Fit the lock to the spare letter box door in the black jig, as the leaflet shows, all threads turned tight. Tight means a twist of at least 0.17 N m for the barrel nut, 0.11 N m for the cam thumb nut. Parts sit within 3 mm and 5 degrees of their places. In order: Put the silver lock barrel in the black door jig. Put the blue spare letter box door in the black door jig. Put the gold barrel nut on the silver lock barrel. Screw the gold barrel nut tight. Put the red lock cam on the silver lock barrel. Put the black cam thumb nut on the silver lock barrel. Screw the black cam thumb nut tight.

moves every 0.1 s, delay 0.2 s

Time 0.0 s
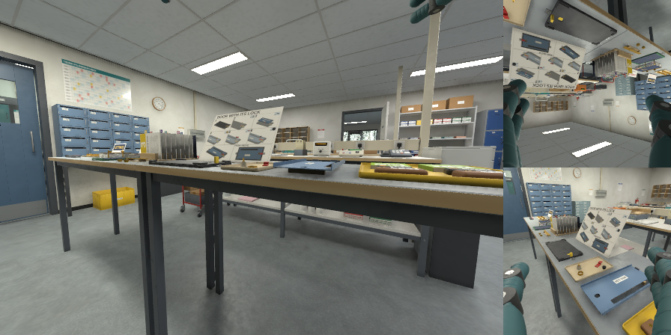C505 R548451311456508589589494545126t500425646i512574647m488574647e608510242 L445427339490550586401492493126t500575645i512426647m488426647e519428292

hold
B503502499
B511509497
B521517494
B530524491
B535528490
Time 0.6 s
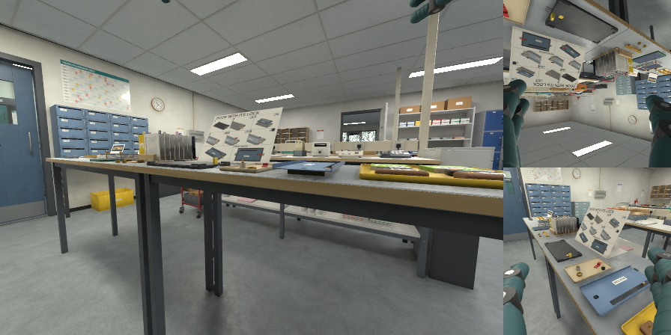C506 R546452311458507590590494543126t500425646i512574647m488574647e605511240 L444427340492549587400492495126t500575645i512426647m488426647e517429292

B536529489
B534527490
B529524491
B521517494
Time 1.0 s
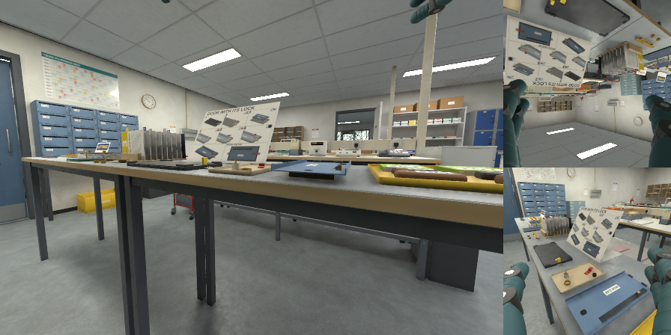C505 R544456312457508590590494544126t500425646i512574647m488574647e603515240 L441432340491550586401492494126t500575645i512426647m488426647e514432290

B511508497
hold
hold
hold
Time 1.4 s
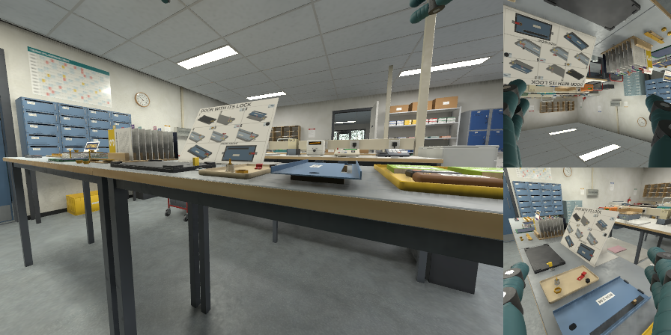C506 R545451309456508590590494544126t500425646i512574647m488574647e604509237 L442427336490550586401492494126t500575645i512426647m488426647e516427289

hold
hold
hold
hold
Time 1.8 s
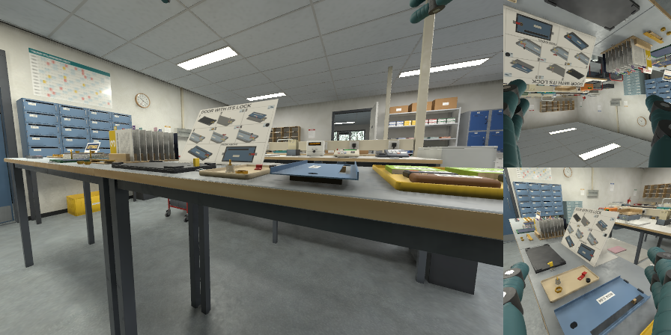C506 R545451309456508590590494544126t500425646i512574647m488574647e604509238 L442426336490550586401492494126t500575645i512426647m488426647e516427289

hold
R501501500t500501500i500499500m500499500 L498500500
R506507495498500498500t500509500i500491500m500491500 L491501500
R511513490495501496500t500512500i500488500m500488500 L482502499
R514516487489502492500t500511500i500489500m500489500 L474503498
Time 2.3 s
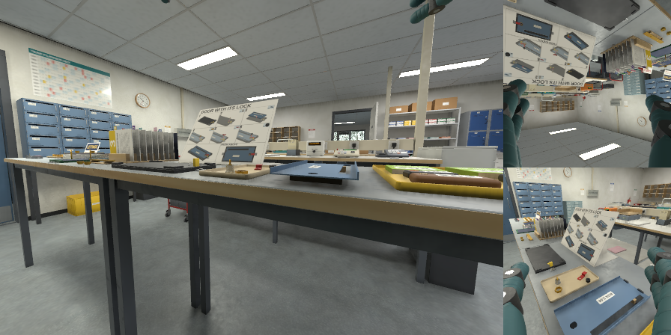C506 R545451308456508590590494544126t500425646i512573647m488573647e604510238 L441426336490550586401492494126t500575645i512426647m488426647e515427289

R515518486482502487500t500508499i500490499m500490499 L468504498
R516519486477503483500t500507500i500489500m500489500 L461505499
R516520486474504481500t500506500i500489500m500489500 L456505498
R516520485473504480500t500506500i500488500m500488500 L454505498
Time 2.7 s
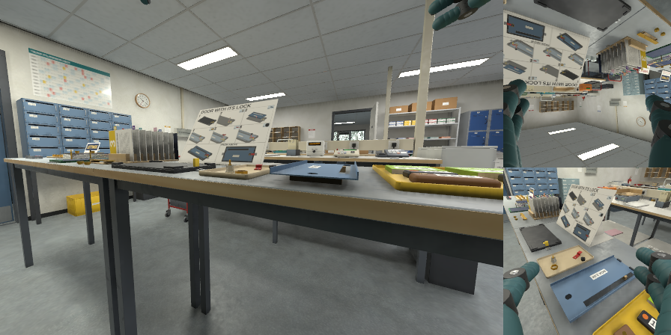C506 R551459302462533587590489543102t500439646i512558647m488558647e613498233 L429428335491550586401492494126t500575645i512426647m488426647e504416294

R517520485473504479500t500507500i500489500m500489500e512443497 L456505498e457479515
R517520486474503479500t500508500i500489500m500489500e512437490 L461505498e460488520
R517520487475504480500t500508500i500488500m500488500e507440490 L467504498e465491515
R516520487477504483500t500508500i500488500m500488500e501453494 L474503499
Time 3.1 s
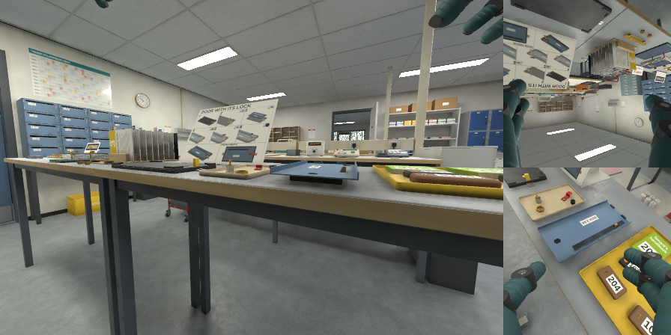C506 R558468296480568570588481544083t500446646i512546647m488546647e618481234 L411430335491550586400492494126t500575645i512426647m488426647e490407298

R515518487481503486500t500509500i500488500m500488500e499465495 L481502499
R514517489488501491500t500509500i500488500m500488500e502477490 L490501499
R512514491494501495500t500509500i500488500m500488500e504487486
R507509494497500498500t500512500i500487500m500487500e504495490
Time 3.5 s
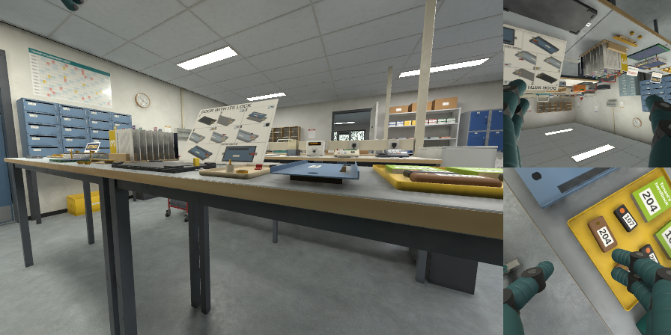C506 R567478289506591541584473548058t500457646i512532647m488532647e620458228 L399431334491550586400492494126t500575645i512426647m488426647e477403302

Rt500512500i500494500m500494500e502499496
Rt500512500i500494500m500494500
Rt500513500i500496500m500496500
Rt500505499i500498499m500498499
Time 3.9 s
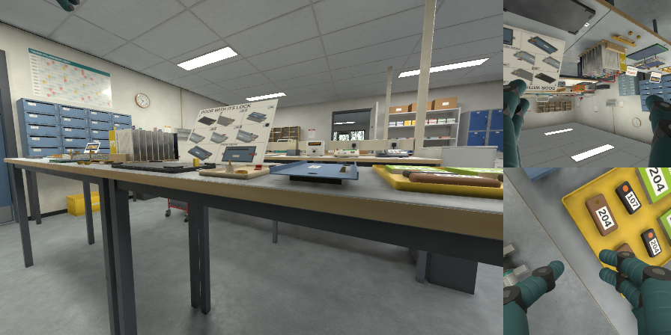C506 R570481287508592537583473549035t500468646i512520647m488520647e620456226 L399431334491550586401492494126t500575645i512426647m488426647e477403302

Rt500509497i500492497m500492497 B500501500
Rt500505500i500499500m500499500 B500503500
Rt500508498i500495499m500495499 B500506500
Rt500513495i500491497m500491497 B501510500
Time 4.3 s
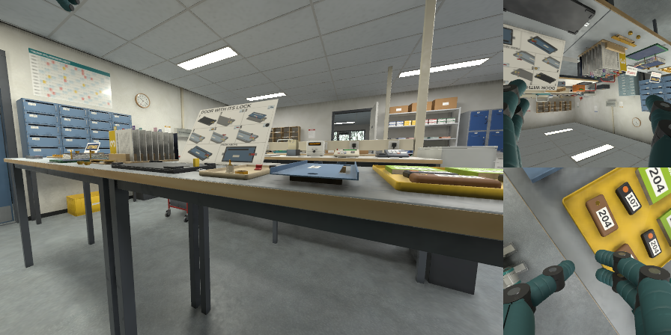C506 R569481287508592537583473549020t500478645i512516646m488516646e620456226 L399431334491550586401492494126t500575645i512426647m488426647e477403302

Rt500500501i500502501m500502501 B501513500
B501515500
B501517500
B501519500
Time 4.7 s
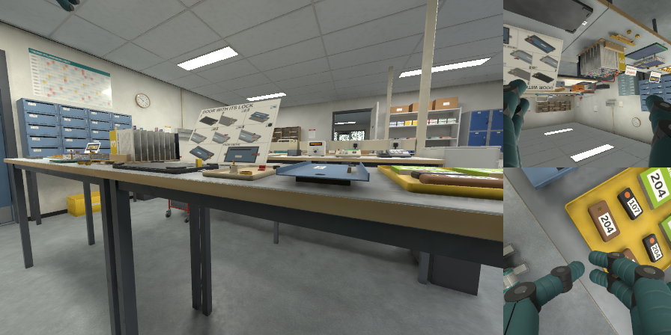C504 R567480288508592537583473548006t500488643i512511645m488511645e617455227 L396430335491550586401492494126t500575645i512426647m488426647e473402304

B502522500
B502524500
B502526500
B502529500
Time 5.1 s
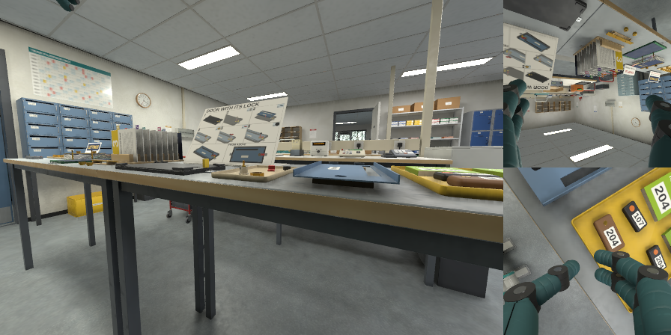C505 R567478288509592537584473548016t500483646i512516647m488516647e616453227 L397428337491550586400492495126t500575645i512426647m488426647e473400305

B502531500
B502532500
B502533500
B502535500
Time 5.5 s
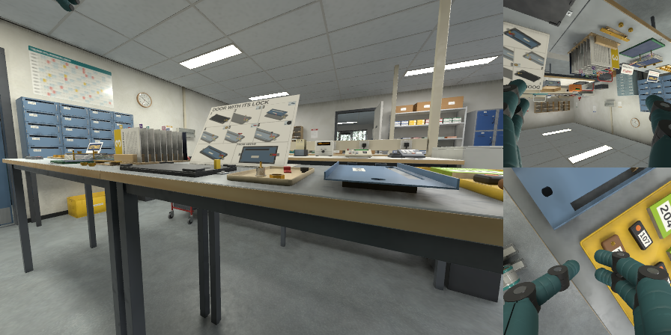C506 R569483287508592538583473549016t500483646i512516647m488516647e620458226 L398433334490550586401492494126t500575645i512426647m488426647e476405302

B502536501
B503537501
B503538500
B503538500
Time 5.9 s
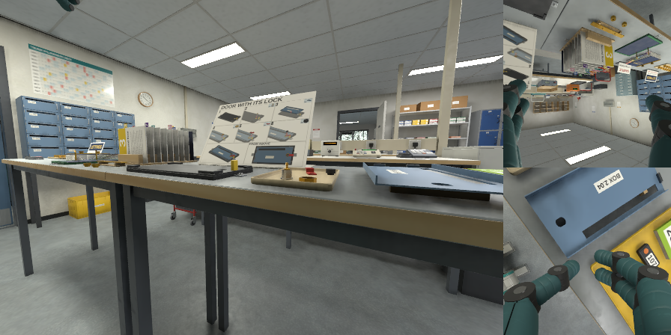C505 R568479288508592538583473549016t500483646i512516647m488516647e618454228 L397430334490550586401492493126t500575645i512426647m488426647e473402303

B503539500
B503539500
B502539500
B502539500
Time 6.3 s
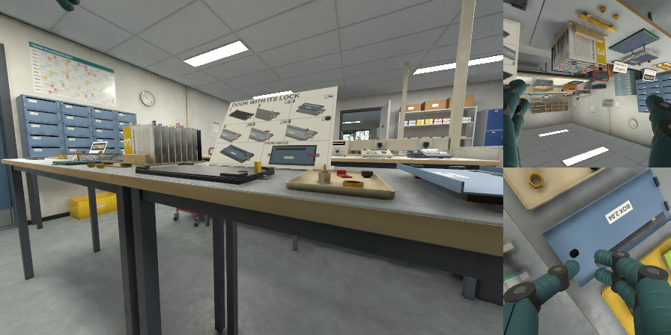C505 R567484291508592538583473549016t500483646i512516647m488516647e616459232 L396434338490550586401492494126t500575645i512426647m488426647e472406308

B503539500
B503538500
B503537500
B502536500
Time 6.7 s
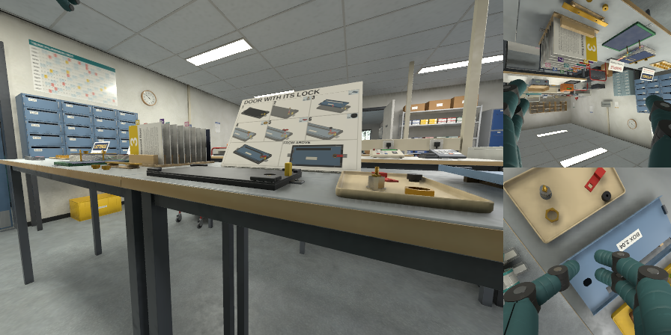C506 R563483293508592538583473549016t500483646i512516647m488516647e613458233 L393433340491550586401492494126t500575645i512426647m488426647e469405310

B502536500
B502534500
B502532500
B502531500
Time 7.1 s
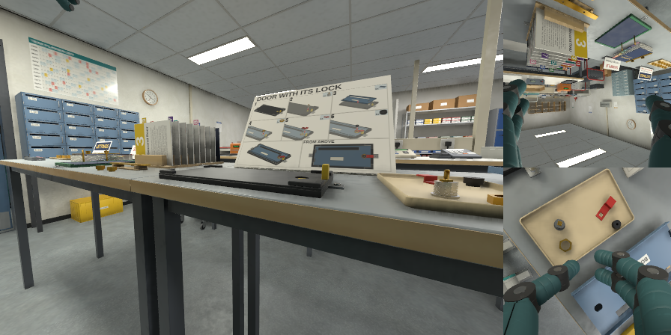C506 R567481290508592537583473549016t500483646i512516647m488516647e617456230 L396431336490550586401492494126t500575645i512426647m488426647e473403306

B502529500
R500500500 B502527501
B502525501
B502523500
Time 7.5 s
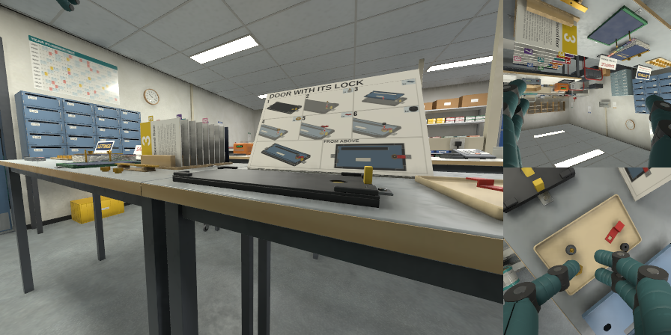C505 R568480288509592537584473547016t500483646i512516647m488516647e618455226 L398430339492550586400492496126t500575645i512426647m488426647e475402305

B502521500
B501518500
B501515500
B501513500
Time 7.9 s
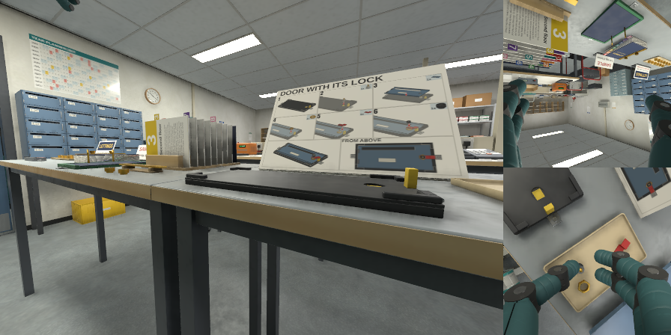C505 R571478288508592537583473549016t500483646i512516647m488516647e622453227 L400428334490550586401492494126t500575645i512426647m488426647e478400303

B501510500
B500507500
B500505500
hold
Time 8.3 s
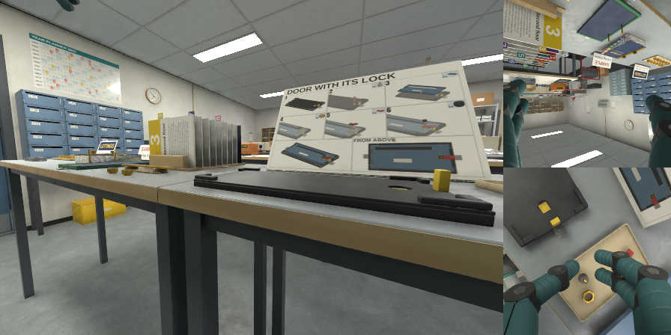C505 R569482289508592537583473549016t500483646i512516647m488516647e620457228 L398432336490550586401492494126t500575645i512426647m488426647e476404304

hold
hold
hold
hold
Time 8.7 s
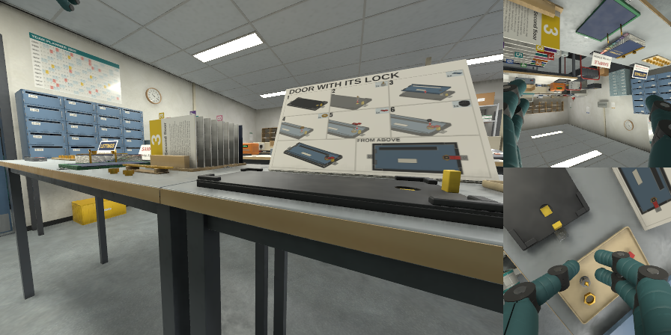C505 R570482287509592537583473548016t500483646i512516647m488516647e620457226 L399432336491550586400492495126t500575645i512426647m488426647e477404303

hold
R506504497498494498500e502496492
R511507495495487496500e505494485
R512507494493481494500e504498489
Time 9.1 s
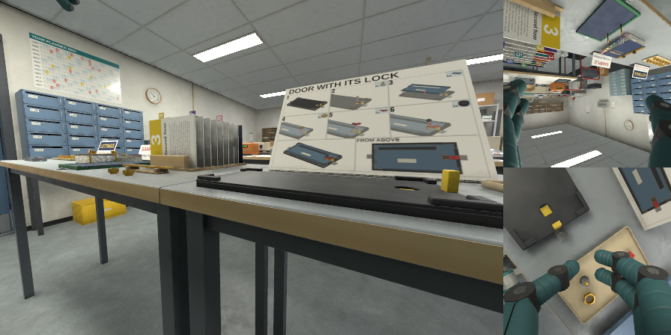C505 R570482287509592537583473549016t500483646i512516647m488516647e620457226 L399432336491550586400492495126t500575645i512426647m488426647e477404303

R510506495491476493500e502502496
R510506496490472493500e502499495
R511506496489470494500e501494494
R511506495489468495500e500496497
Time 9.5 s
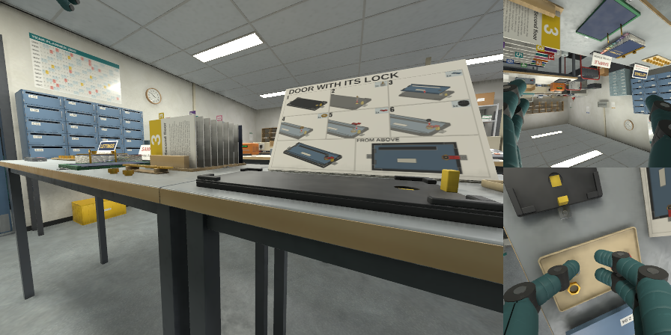C505 R575486285507596528560474575016t500483646i512516647m488516647e622456222 L399432336491550586400492495126t500575645i512426647m488426647e477404303

R511507495490468495500e500498498
R511507496490468496500e501498497
R510506496491469498500e500499499
R509506496492472499500e499494498
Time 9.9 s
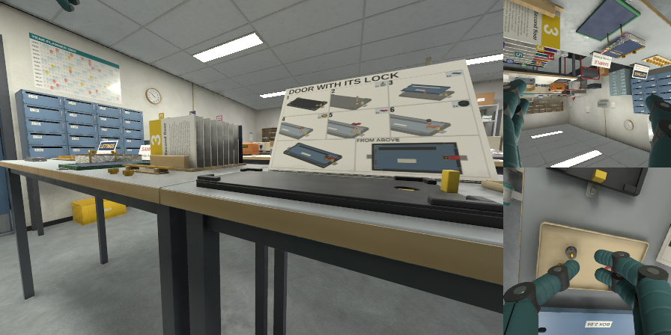C505 R580489282503599512511487599016t500483646i512516647m488516647e622455220 L399433336491550586400492495126t500575645i512426647m488426647e477405303

R509506496493476499500e500495497
R510506495495481500500
R511507495496486500500
R507505497498492500500
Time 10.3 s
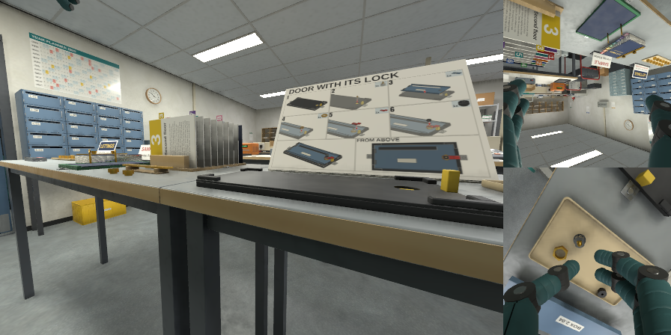C505 R583491280501600503477497597016t500483646i512516647m488516647e622453219 L399432336491550586400492495126t500575645i512426647m488426647e477404303

hold
hold
hold
R497505499499501500500
R495512498499503500500
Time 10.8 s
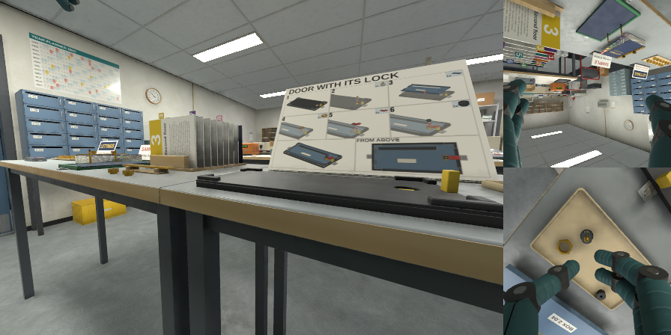C505 R586493279500600501467500595016t500483646i512516647m488516647e623455218 L399432336491550586400492495126t500575645i512426647m488426647e477404303

R493517497500505500500
R493518497500506500500
R494519498500505500500
R496520499500504500500
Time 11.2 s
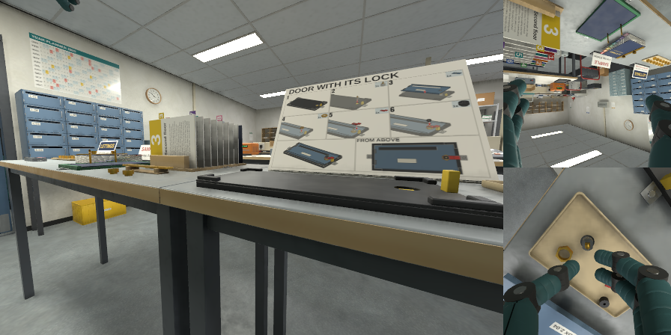C505 R584497278500600500471500596016t500483646i512516647m488516647e623457218 L399432336491550586400492495126t500575645i512426647m488426647e477404303

R498518499
R499515499
R500511500
R500508500
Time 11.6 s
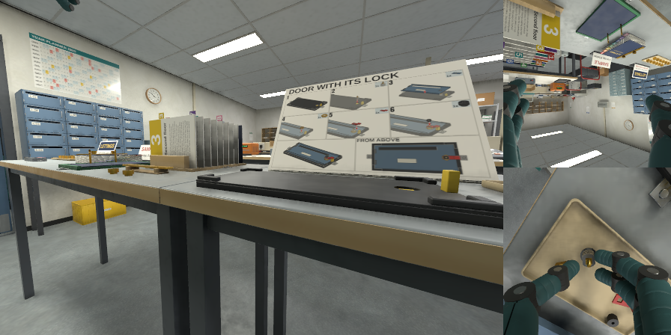C505 R582506277500600500477500597016t500483646i512516647m488516647e624460218 L399432336491550586400492495126t500575645i512426647m488426647e477404303

R500504500
hold
hold
Rt500505500i500494500m500494500
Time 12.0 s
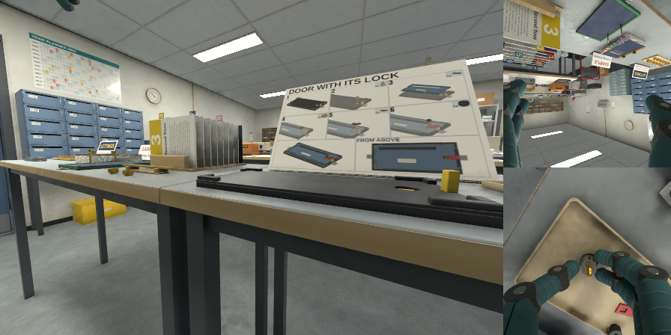C505 R582509277500600500477500597016t500483646i512516647m488516647e624462218 L399432336491550586400492495126t500575645i512426647m488426647e477404303

hold
Rt500506500
Rt500500499i500494499m500499499
Rt500506498i500496498m500495498
Rt500510495i500493496m500491496
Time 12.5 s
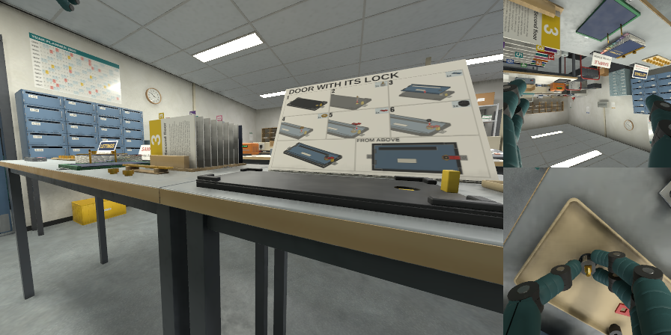C505 R582509277500600500477500597010t500486646i512512647m488513648e624462218 L399432336491550586400492495126t500575645i512426647m488426647e477404303

Rt500511495i500494497
Rt500510496
hold
hold
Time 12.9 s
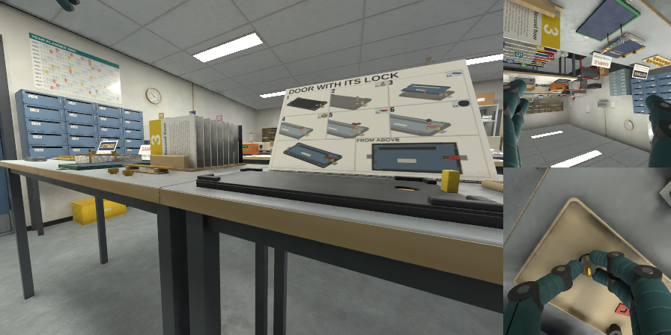C505 R582509277500600500477500597007t500487645i512510646m488512647e624462218 L399432336491550586400492495126t500575645i512426647m488426647e477404303

R500491500
R499480501500501500500
R493473504503503499500e496485504
R486471509507507498500e494481507
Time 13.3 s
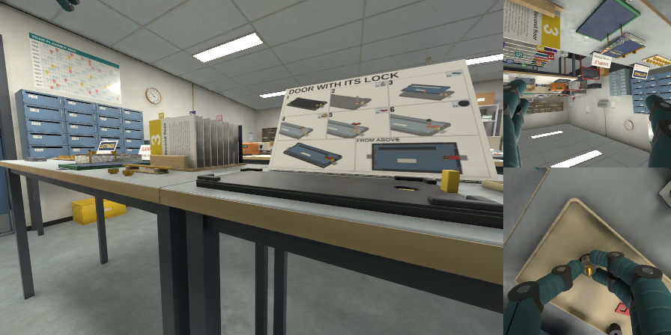C505 R582508277500600500477500597007t500487645i512511646m488512647e624461218 L399432336491550586400492495126t500575645i512426647m488426647e477404303

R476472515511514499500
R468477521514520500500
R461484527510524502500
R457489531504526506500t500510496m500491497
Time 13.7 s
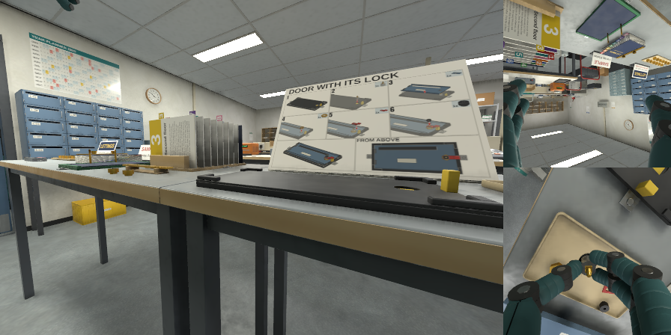C505 R576496281503599510489491599007t500487645i512511646m488512647e622454221 L399432336491550586400492494126t500575645i512426647m488426647e477404303

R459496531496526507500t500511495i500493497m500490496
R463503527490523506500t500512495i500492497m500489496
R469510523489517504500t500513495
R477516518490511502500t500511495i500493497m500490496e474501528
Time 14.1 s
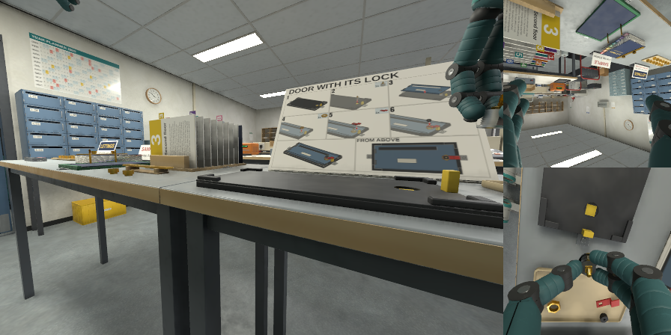C505 R559491294502599514527485595007t500487645i512511646m488512647e612450238 L399432336491550586400492494126t500575645i512426647m488426647e477404303

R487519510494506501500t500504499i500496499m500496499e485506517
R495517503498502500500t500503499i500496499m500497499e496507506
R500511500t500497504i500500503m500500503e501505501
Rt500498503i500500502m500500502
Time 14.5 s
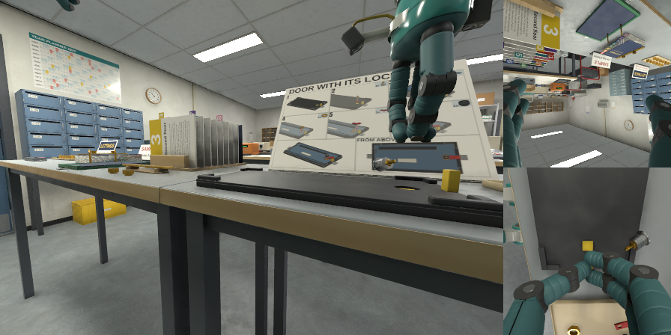C505 R548497302500600500545500589000t500496642i512505644m488505644e601451251 L399432336491550586400492494126t500575645i512426647m488426647e477404303

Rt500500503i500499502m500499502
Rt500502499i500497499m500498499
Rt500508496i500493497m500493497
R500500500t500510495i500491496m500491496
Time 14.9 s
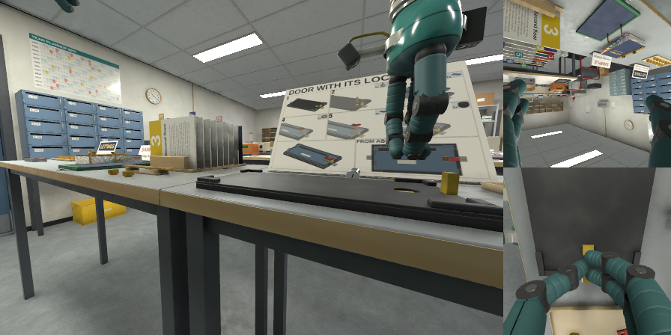C505 R548500302500600500545500589000t500494645i512505647m488505647e601453252 L399433336491550586400492494126t500575645i512426647m488426647e477405303

Rt500507497i500493497m500493497
Rt500501500i500498500m500498500
Rt500501500
R500499503500502500500t500501500i500499500m500499500
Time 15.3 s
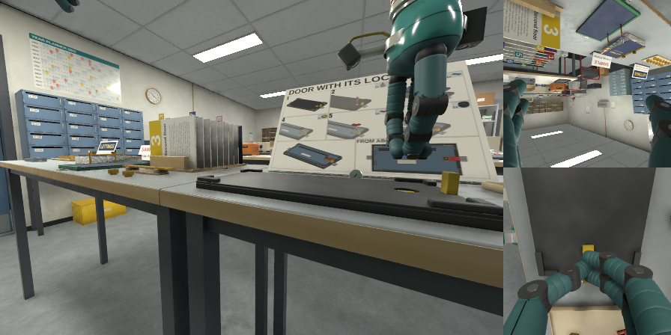C505 R548500302500600500545500589000t500496644i512503646m488503646e601453252 L399433336491550586400492495126t500575645i512426647m488426647e477405303

R501496511500507500500t500495500i500505500m500505500
R502494518499514500500t500487501i500512500m500513500
R502495519499523501500t500482501i500514500m500515500
R501497518499529501500t500485500i500515500m500515500
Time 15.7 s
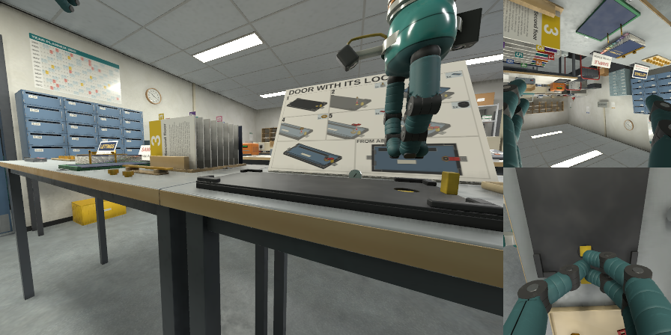C505 R548499304500600500549500587000t500494645i512504647m488504647e600453253 L399433336491550586400492495126t500575645i512426647m488426647e477405303

R501498518499534500500m500510500
R502499519499537500500
R502499520499538500500t500499500i500503500e488494506
R502499520499538500500
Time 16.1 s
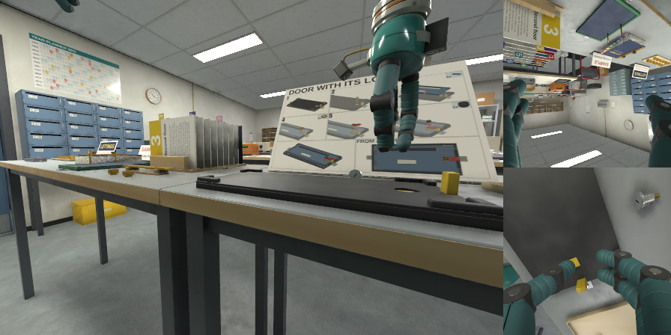C505 R549498312499600498580502560025t500477645i512519647m488520646e595452256 L399433336491550586400492494126t500575645i512426647m488426647e477405303

R502500519499538500500
R502502519498537500500
R502501519498536499500
R501501518499534499500
